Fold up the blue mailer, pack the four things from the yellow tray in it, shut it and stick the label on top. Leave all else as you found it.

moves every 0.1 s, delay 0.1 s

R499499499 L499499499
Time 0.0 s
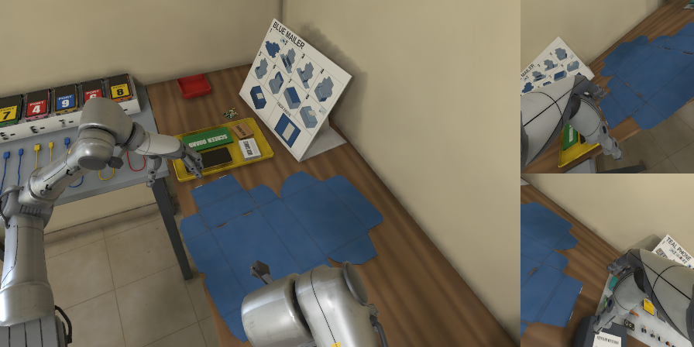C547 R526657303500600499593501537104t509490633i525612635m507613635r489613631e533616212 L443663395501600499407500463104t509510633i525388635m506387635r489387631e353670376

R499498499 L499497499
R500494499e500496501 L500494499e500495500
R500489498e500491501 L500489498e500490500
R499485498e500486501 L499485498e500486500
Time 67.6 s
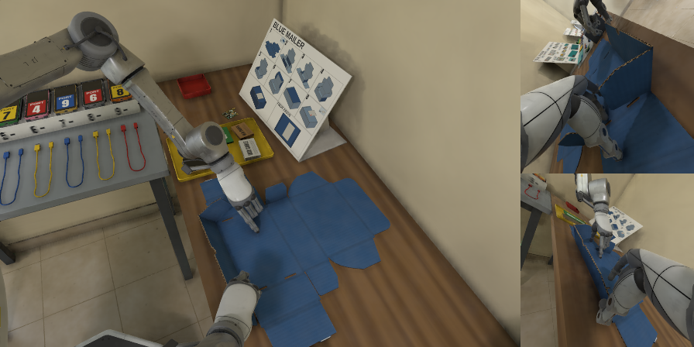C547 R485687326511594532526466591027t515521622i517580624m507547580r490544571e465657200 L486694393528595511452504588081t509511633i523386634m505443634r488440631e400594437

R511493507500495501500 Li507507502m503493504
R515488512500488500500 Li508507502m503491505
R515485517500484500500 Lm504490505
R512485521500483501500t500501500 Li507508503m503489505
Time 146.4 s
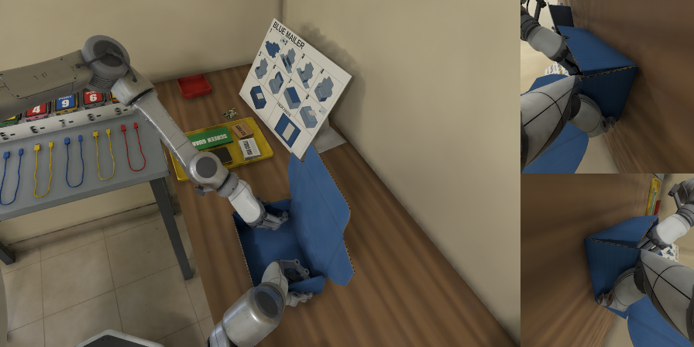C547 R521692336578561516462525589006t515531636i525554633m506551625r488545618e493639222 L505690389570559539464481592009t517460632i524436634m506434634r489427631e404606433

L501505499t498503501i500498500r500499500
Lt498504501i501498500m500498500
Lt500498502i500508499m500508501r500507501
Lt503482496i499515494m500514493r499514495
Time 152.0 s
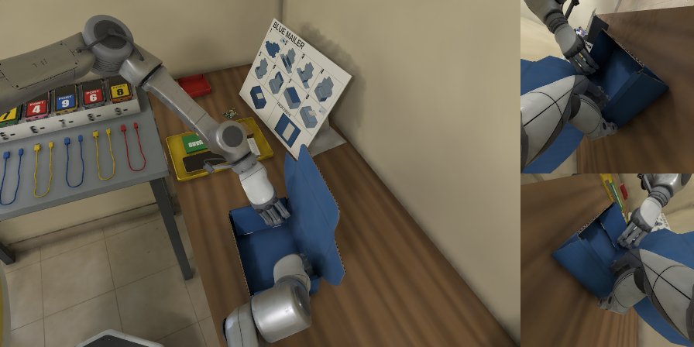C547 R518686333539592508478501597029t515529635i524573636m506575635r487576631e498626219 L502685386535593511465502594031t515471635i525422636m508427635r488425631e411592431

R490491497500500521500m500496500r501498500 L490492498490500518500t501497499i500503500m498503500r501502500e513494491
R489493496500499522500t500501500m500497500r501497500 L490492498490501517500t500498500i501505500m499500500
R489494495500499522500 L488494498489501517500t500499500i501506500r500503500
R489493497500499520500r500498500 L489493498490501516500t500498499i500502499m500501499r500503500
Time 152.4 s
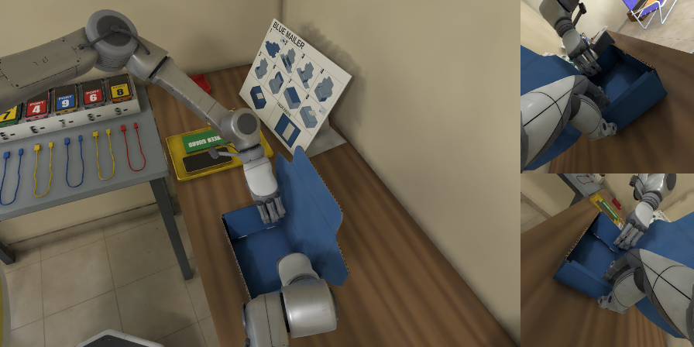C547 R513683332510599508477494597024t515530635i525571635m506571635r489573631e502615219 L497682384511599496465507593029t515471635i525425636m506427636r489427631e415590428

R492495498500500513500r500498500 L492496498494500510500t501491498i499504499m500504499r500505500
L496499499498500504500t501484496i499507498m500506499
Lt502477493i499511497m500508498
L499499500t501481493i499510497
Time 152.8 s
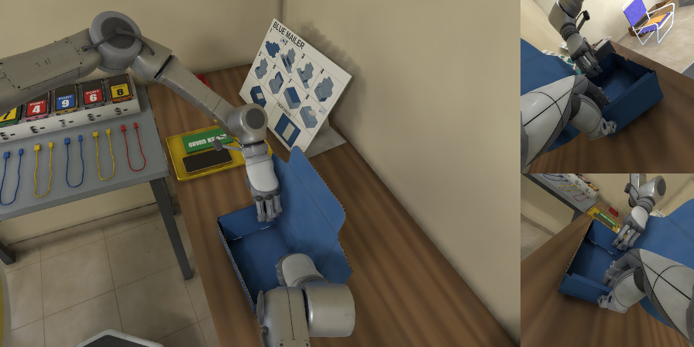C547 R511682331498600508478491597025t515530635i525571635m506571635r489571631e503613219 L495681384502600491465509593015t517462633i524430634m506432635r489432631e416590427

Lt500489496m500506498r500501500
Rt501503499 Lt498498500i500502500m500501500r500502500
Rt501505499 Lt497502502i501499501m500499501
L499500499t497505502i501497501m500498501
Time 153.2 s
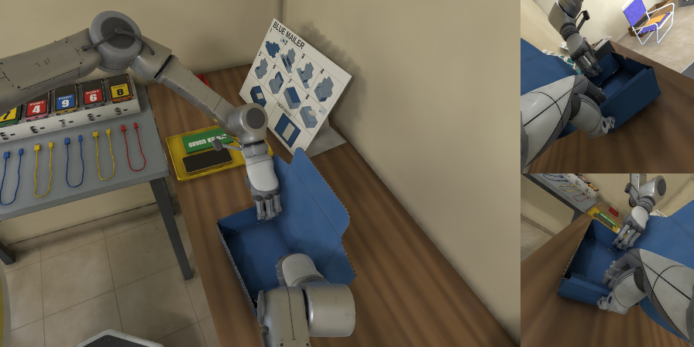C547 R511682331498600508478491597027t515528635i525571635m506571635r489571631e503613219 L495681384502600491465509593011t517460632i524433634m506434634r489434631e417589427

Rt501505499 L498505500t497504501i500497501m500498500
Rt501505498 L497509502t497502500i500497501
Rt501505498 L496511502t498499500i500500501m500502500r500502500
Rt501504499m501498500 L496510502t499499500
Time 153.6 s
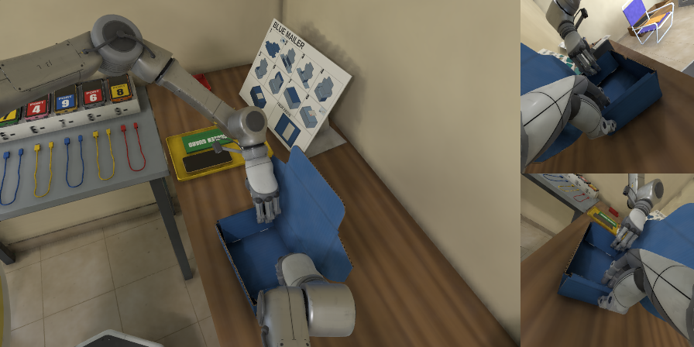C547 R511682331498600508478491597025t515530634i525571635m506572636r489573632e503613220 L494684384502600491465509593020t516466634i525429636m506431635r489434631e416592427

Rt500502500 L497507502m500502500
Rt500506499i499497499m500497499 L498503501r500499500
Rt501510497i499494498m499496498r500497499 Lt499504500m500497500r500493500
Rt501510498 Li500500499m501496500r500492500
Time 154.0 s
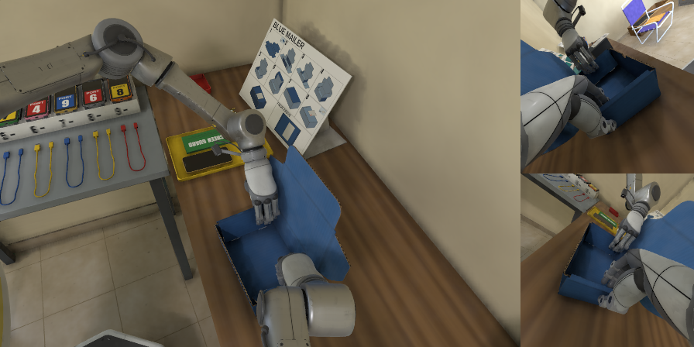C547 R511682331498600508478491597020t516533633i524568634m507571635r489573632e503613220 L494686385502600491465509593019t516466634i525430636m506432635r489433631e416593427

Rt500507499i500497500 Lm501496500r500495500
Rt499504499m500497499r500496499 Lm500499500r500499500
Rt499503499r500497499 Lr500501500
Rt499501500m500498500r500499500 Li500501500
Rt499500500i500501500 L498499500
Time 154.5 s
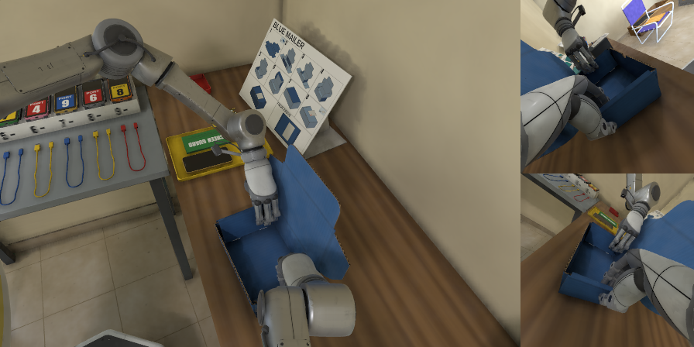C547 R511682331498600508478491597016t516535633i524566634m506570635r489572631e503613220 L494686385502600491465509593024t515469634i525429635m506429635r489428631e416593427

Rt499499500 L497499500
Rt499500500 Li500501500
Rt499500500i500501501m500499500 Li500502500
Rt499500500
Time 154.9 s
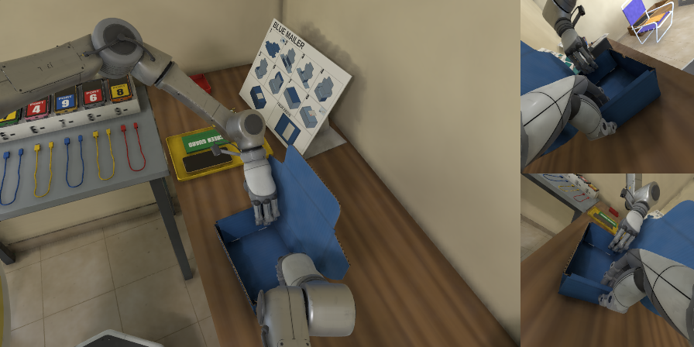C547 R511682332498600508478491597019t516533634i524567634m506570635r489573632e503613220 L494686385502600491465509593024t515469634i525428635m506429635r489429631e416593427

Rt499500500
R499501500499498496500t500504499i500499499m500497499
R500504500499496490500t501508498i500496499m500496499r500498499 Li500503500
R501506501499494485500t501510498i500495499m500496499
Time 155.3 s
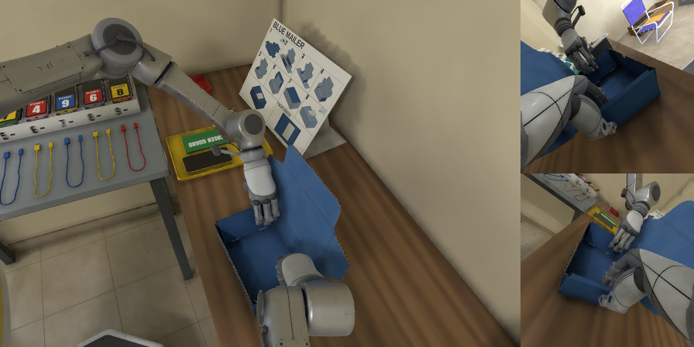C547 R511683332502600508476493597018t516534634i524567635m506570635r489572632e503613220 L494686385502600491465509593024t515469634i525428636m506429635r489429631e416593427

R501506501499493483500t500508498m500496499
R501506501498493483500t500506499m500496499
R502507500498494483500t500506499i499496499
R502507500499495483500t499505498
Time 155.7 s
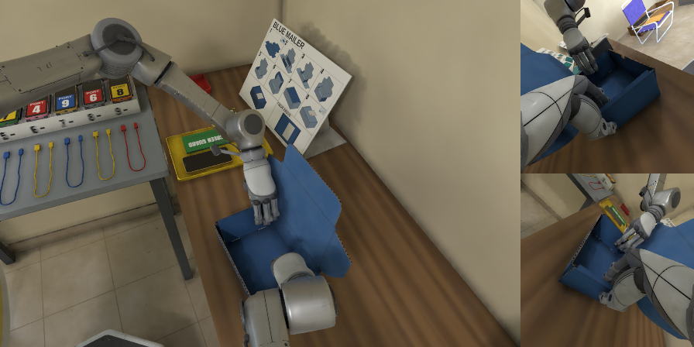C547 R513684332525597507466502594012t517538633i525565635m507567635r489571631e502617220 L493686385502600491465509593024t515469634i525430636m506429635r489429631e416593427

R502508500499495483500t499505498i499495498 Li500502499
R502508501499495482500t499505498
R503507501499496482500t499505499
R503507501499497482500t499506498i500496499m500499500
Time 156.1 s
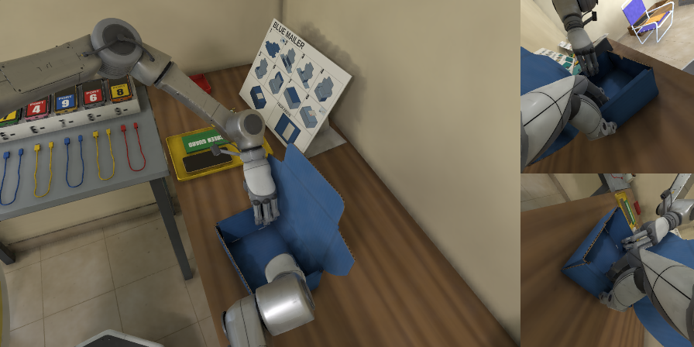C547 R515686333547588509461512591011t517538633i524564634m507565634r489571631e500623220 L494686385502600491465509593024t515469634i525429635m506429635r489429631e416593427

R503507501499497482500t499506498
R503507500499497482500t499507498e493518503
R502507500499497482500t499507498e492518503
R503507501499497481500t499507498m500501500e491520503 Li499502499
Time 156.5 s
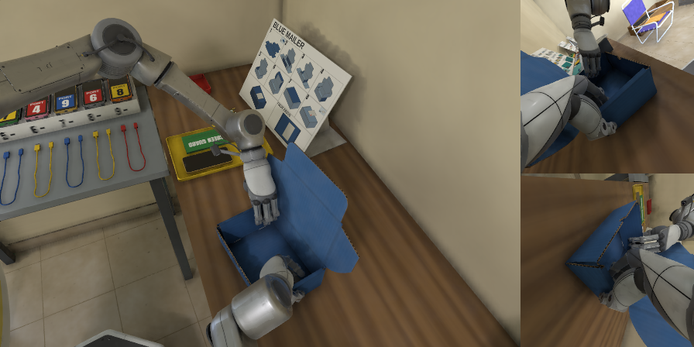C547 R517687334567573511461523589011t516537633i524564634m507565634r489571631e497631221 L494686385502600491465509593024t515469634i525429635m506429635r489429631e416593427

R503507501499497481500t499507498m500499500
R503506501499498485500t499507498i500496499
Rt499507498i500497499m500499500
R501504500500500497500t499507498 Li500502500
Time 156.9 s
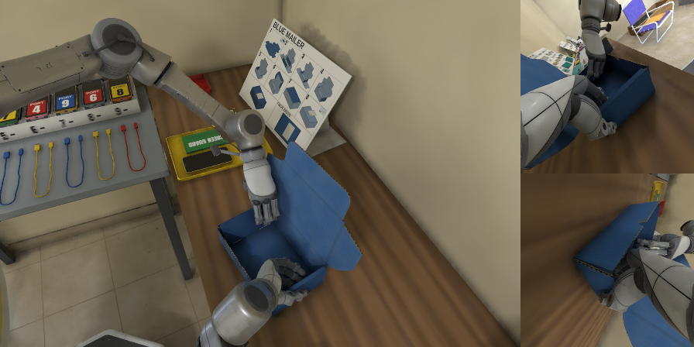C547 R519688334581557513463532587011t516537633i525565634m507564634r489571631e494636222 L493686385502600491465509593024t515469634i524429635m506429635r489429631e416593427

Rt499507498i499496499
Rt499507498
Rt499507498 Li501502500
Rt499507498
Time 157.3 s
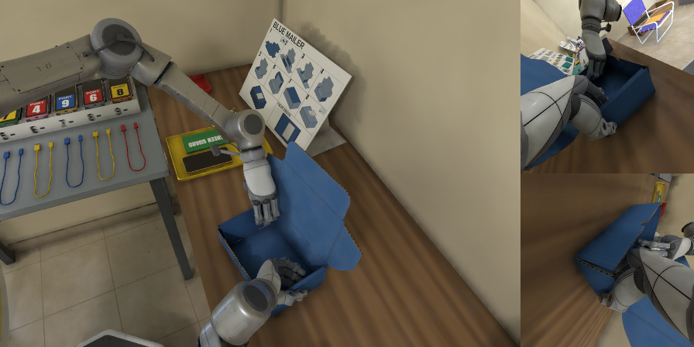C547 R518688334581558513463532587012t516537633i524565634m507564634r489571631e495635222 L494686385502600491465509593024t515469634i525429635m506429635r489429631e416593427

R502506500t499507498
R501509500t499507498
R501513500t500508498
R502516500
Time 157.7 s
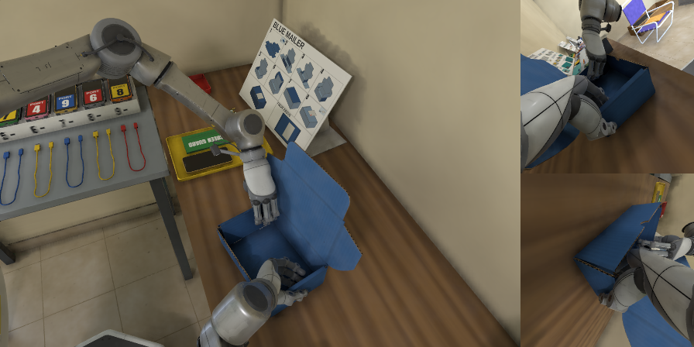C547 R518688335580558514462532587012t516536633i524564634m507564634r489571631e495636222 L493686385502600491465509593024t515469634i525429636m506429635r489429631e416593427

R502517499
R503517499
L501501501i499502499
hold
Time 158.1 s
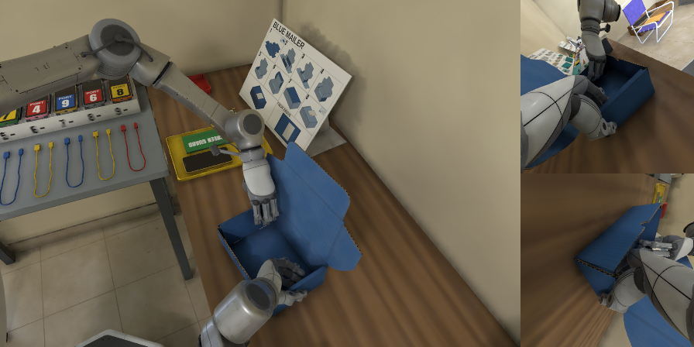C547 R518689335579560513461532586012t516536633i524564634m507564634r489571631e495634223 L493686385502600491465509593024t515469634i525429636m506429635r489429631e416594427

hold
hold
R502516499501501497500
R502517498500501499500
R501518498499502501500
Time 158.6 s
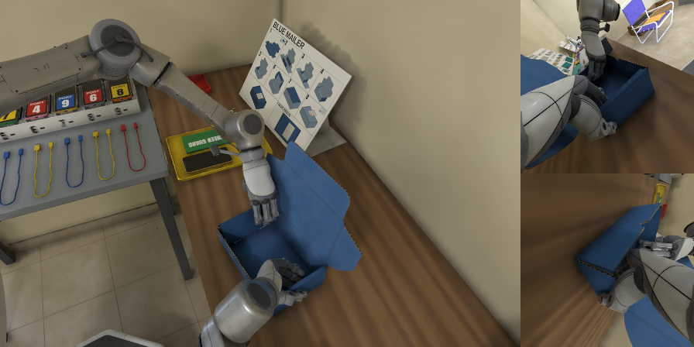C547 R518689334578562512460533585012t516536633i524564634m507564634r489571631e497633223 L493686385502600491465509593024t515469634i525429635m506429635r489429631e416594427

R501519498498502502500
R501519497498502502500
R500519497498502501500
R501518498499501499500
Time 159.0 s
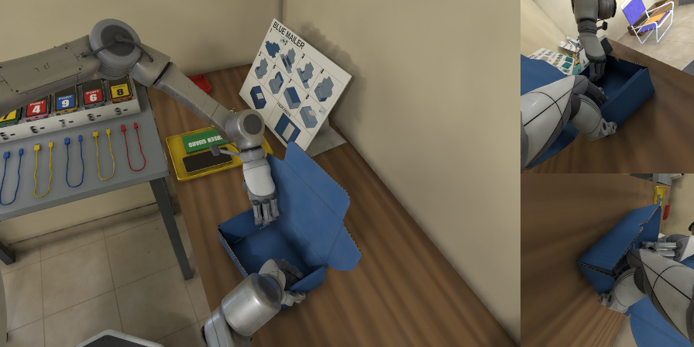C547 R517691334572569508457534584012t516536633i524565634m507564634r489571631e499629226 L493686385502600491465509593024t515469634i525429635m506429635r489429631e416594427

R501516498501501497500t500505499i500499500m500501500
R502516498 Li500503499
Li500503500
hold
Li500503500
hold
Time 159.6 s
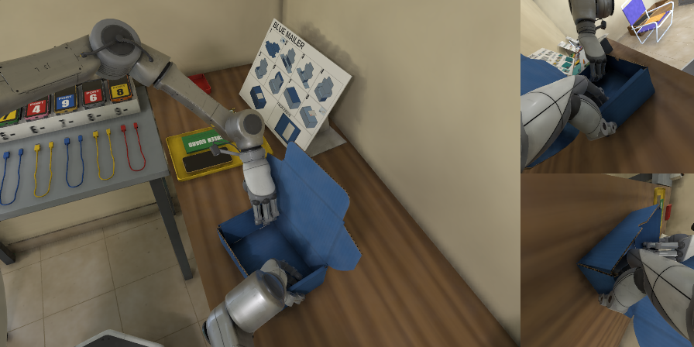C547 R517691334570571508456534583014t516535633i524565635m507565634r489571631e500628226 L493686385502600491465509593024t515469634i525429636m506429635r489429631e416594427

L500501500501499500500t500499500m500501500r500501500
L499501500505496496500t501496500i500502499m500505500r500504500
L499500499510493492500i500501499r500504500
L498500499513490490500i500501500m500505500r500504500
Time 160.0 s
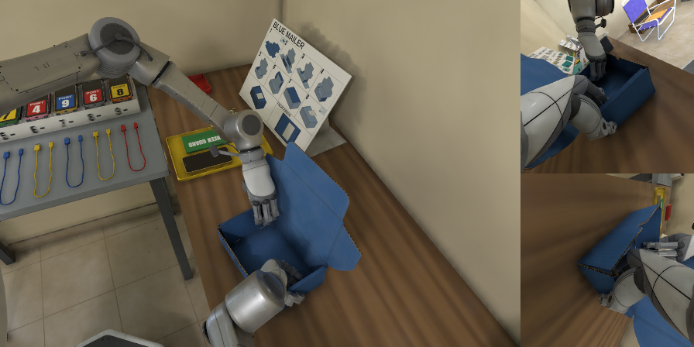C547 R517691334570571508456534583014t516535633i524565635m507565634r489571631e500628226 L493686385506600496461506592020t516467634i525430635m506432635r489431631e414590428

L498500499513490490500t500497500i499500500m500504500r500504500
L499500499513491490500t500499500i499501500m500501500
L500500498514492489500t500495499i499503499m500502499
L499501498515493489500t500492497i500506498m500503498r500501500
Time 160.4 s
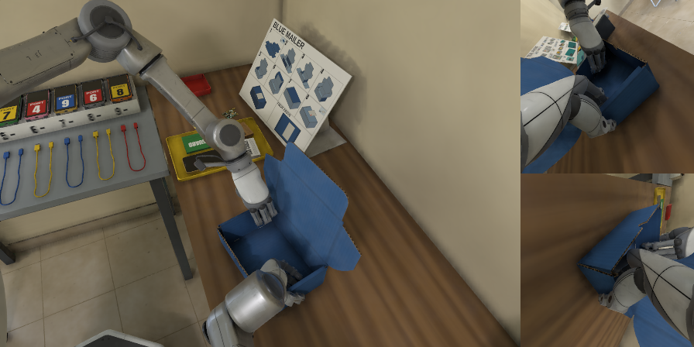C547 R517691334570571508456534583014t516535633i524565635m507565634r489571631e500628226 L493686385520596517449495586017t516464634i524430635m507433636r489435631e414581428

L499501498515495489500t500492497
L499501498516498489500t500492498i500505499m500505498r500502500
L499502497516500489500t500494499
L500502497517502490500t500494498e520492479
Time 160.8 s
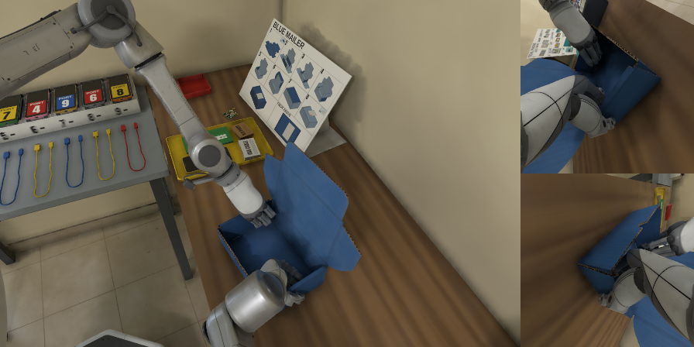C547 R517691334570571508456534583014t516535633i524565635m507565634r489571631e500628226 L493687385534585539442486580009t517460633i525434634m507435635r489437631e422572420

L500502498517503490500t500493498r500502500e516500483
L500503498517503490500t500493498i500502500m500502500e512508489
L500503498517504491500t500493498e508515494
L500503498517504491500t500494498i500503500e505522498
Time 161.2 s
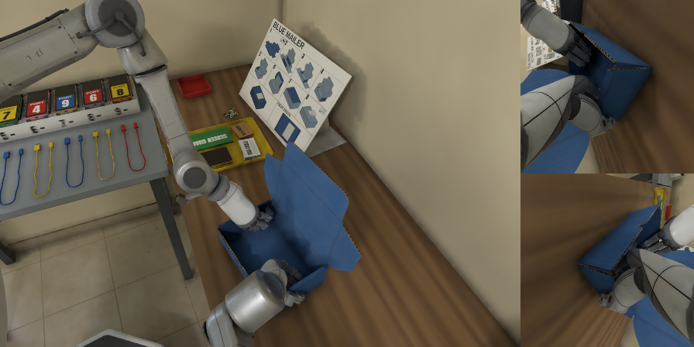C547 R517691334570571508456534583014t516535633i524565635m507565634r489571631e500628226 L493687385547568556442476578007t517459633i525435634m507437635r489439631e427574415

L500504499516504491500t500493498i499504499m500502500r500501500e503525500
L500503499511503494500t500492498e502518500
Lt500492498r500501500
L501501500501500500500t500492498
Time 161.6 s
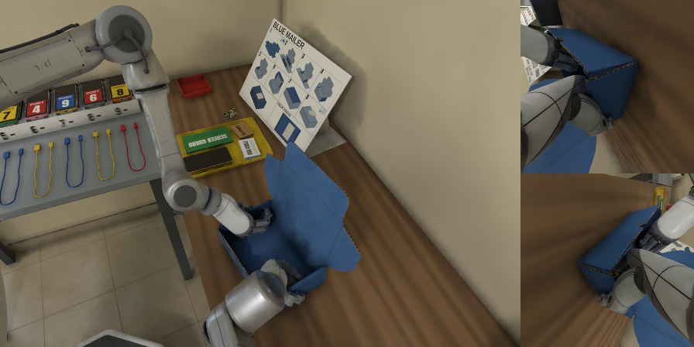C547 R517691334570571507456534583014t516535633i524565635m507565634r489571631e500628226 L494687385556551565443467576007t517460633i524435635m507438635r489440631e428581416

Lt500493498i500504499
Lt499494498i500503499
Lt499496498m499500500
L502502500t499497499i500502500m500499500
L503505501502500501500t499497499e502506498
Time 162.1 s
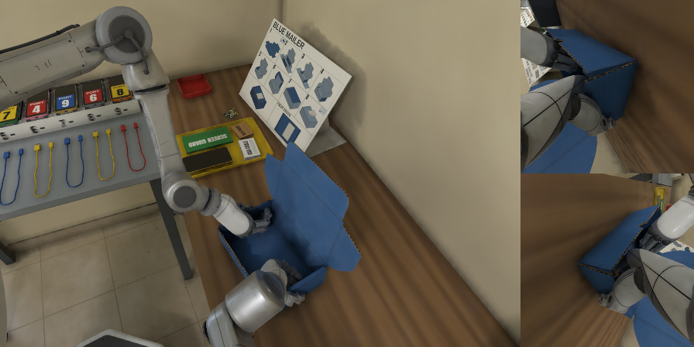C547 R517691334570571507456534583014t516535633i524565635m507565634r489571631e500628226 L494687385556552564443467576008t517461633i525435635m506438635r489440631e428581416

L503508501504500502500t500493498i500503499m500502499e502507499
L503511501505500502500t500491498e504509497
L503513501505499502500t500492498i500504499e504512497
Rt500506499 L503515501504499502500t501491497e504515496
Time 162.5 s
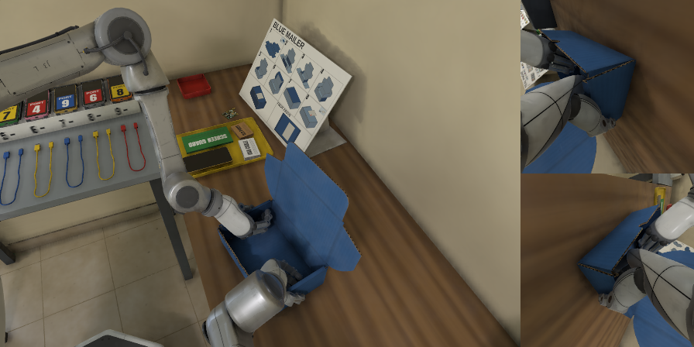C547 R517691333570571507456535583014t516535633i524565635m507565634r489571631e500628226 L494688385556551565446463575008t517461634i525435635m506439634r489440631e428582416

Rt500506499 L502516501504498501500t501490497e504517496
Rt500506499 Lt501490497
Rt500506499 L503515501
Rt500506499
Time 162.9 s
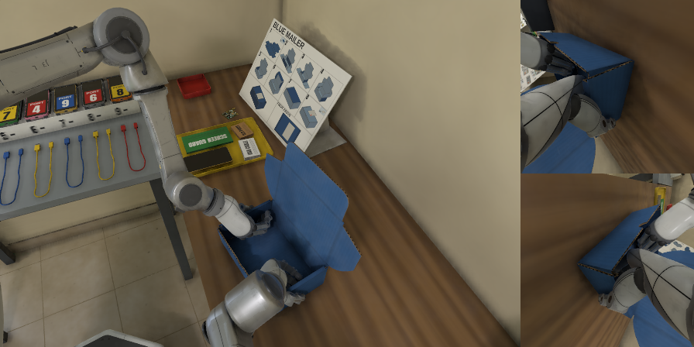C547 R517691333570571507456535583015t516535633i524565635m507565634r489571631e499628226 L494689385554554564449460576008t517461633i525435635m506439634r489440631e427582417

Rt500506499
Rt500506499
Rt500506499
Rt500506499
Rt500506499 L503514501501496493500e496529505
Rt500506499 L503515502496496490500e482543518
